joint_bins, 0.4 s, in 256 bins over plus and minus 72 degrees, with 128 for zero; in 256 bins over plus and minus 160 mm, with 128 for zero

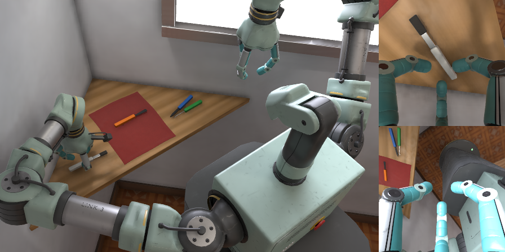R joints 146 32 -92 110 -78 122 53, 283 -119 1243, 0 0 -100, -97 23 0, 35, tips 0 -26 146, 22 13 147, -22 13 147. L joints 100 47 -108 98 -117 94 -161, 520 290 888, 4 4 -100, -100 5 -3, 36, tips 0 26 133, 22 -13 133, -22 -13 133. Torso joints 320. Base. Camera -146 413 1858, 47 -39 -79, -59 -81 4

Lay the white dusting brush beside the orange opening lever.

128 128 128 128 128 128 128 64 128 128 128 128 128 128 128 128 128 124 127 128 126 127 124 130 63 128 128 128 128 128 128 128 128 128 128 128 128 128
